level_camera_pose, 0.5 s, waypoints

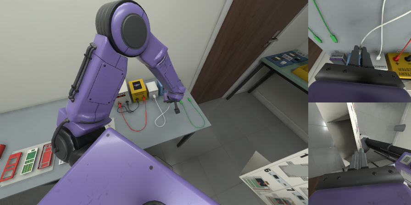R 676 369 -112, -39 87 -31, -68 -50 -53, 2. L 102 572 397, -2 93 37, -100 0 -4, 12. Base. Head 32 56. Camera 652, 0 83 56, 100 0 0
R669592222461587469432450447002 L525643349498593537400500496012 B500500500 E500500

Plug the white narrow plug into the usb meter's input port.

R669592222460586469432450447000 L522649362488593536405500469000
